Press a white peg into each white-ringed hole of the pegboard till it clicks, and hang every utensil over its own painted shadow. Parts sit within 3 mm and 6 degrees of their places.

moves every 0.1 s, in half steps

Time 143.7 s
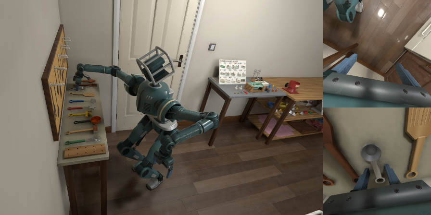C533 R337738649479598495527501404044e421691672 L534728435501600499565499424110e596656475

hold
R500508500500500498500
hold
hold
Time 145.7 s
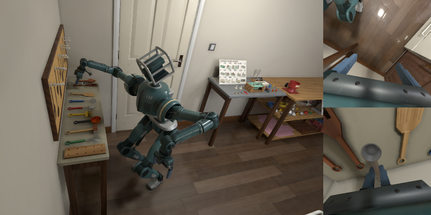C533 R337724648467594490527499404015e425695675 L534728435501600499565499424110e596656475

R512414489486502550500
R511410483484502552500e541554512
R508408478484502552500e534550505
R502406473484500550500e525540501
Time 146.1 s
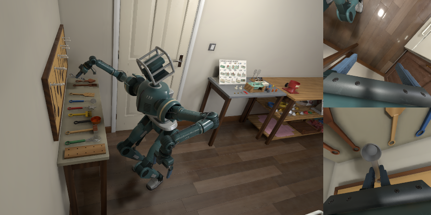C533 R340703645432571481526499403015e435706678 L534728435501600499565499424110e596656475

R500404471486500550500e518532498
R500402471486498552500e513530495
R503402475486498552500e511530494
R510400478484496552500e511532492
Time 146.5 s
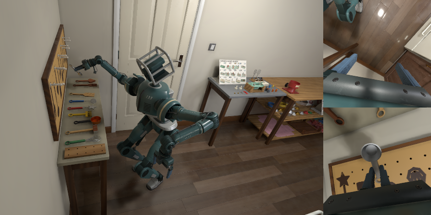C533 R340683639412540475527499404015e438713677 L534728435501600499565499424110e596656475

R515400483484496552500e511532492
R522400489484496552500
R525400493486496552500e516518499
R521408494488496548500e512510499
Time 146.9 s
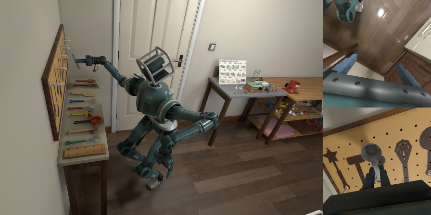C533 R344662637404502470530499404015e440718676 L534728435501600499565499424110e596656475

R512418491488496541500
R494438491489496533500
R475458487491496526500e488484502
R465480487495498515500
